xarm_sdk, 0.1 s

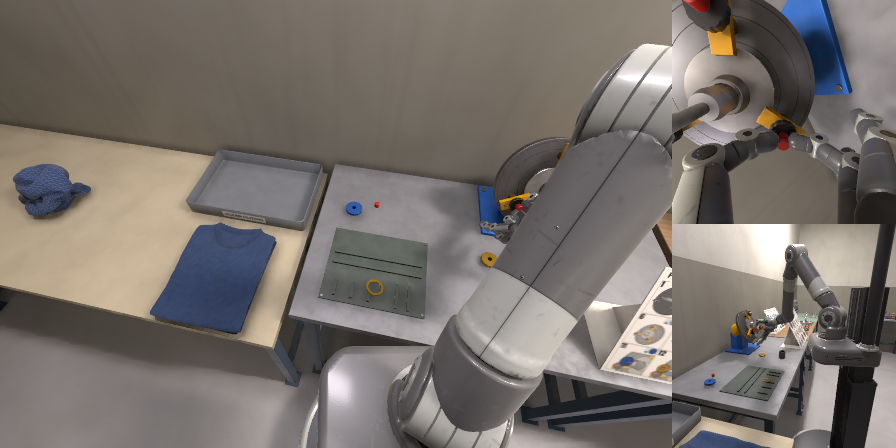R 540 -346 1045, 87 -17 -46, -29 57 -77, 10, tips 0 -18 158, 30 94 177, 0 15 160, -30 95 176. Base. Head 0 54. Camera 14 156 1694, 59 0 -81, 0 -100 0
arm.set_servo_cartesian([539.8, -346.2, 1044.7, -121.0, 26.6, -116.3])
arm.set_gripper_position(55)
arm.move_thumb(0.0, -18.4, 158.1)
arm.move_index(30.3, 94.3, 176.6)
arm.move_middle(0.0, 14.7, 159.6)
arm.move_ring(-30.3, 94.8, 176.2)
base.move(0.0, 0.0, 0.0)
head.move(-0.1, 53.9)

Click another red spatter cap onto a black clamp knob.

arm.set_servo_cartesian([539.9, -346.3, 1044.6, -121.0, 26.5, -116.3])
arm.set_gripper_position(66)
arm.move_thumb(0.0, -20.6, 158.1)
arm.move_index(30.3, 94.1, 176.6)
arm.move_middle(0.0, 15.8, 159.6)
arm.move_ring(-30.3, 94.7, 176.3)
base.move(0.2, 0.0, 0.0)
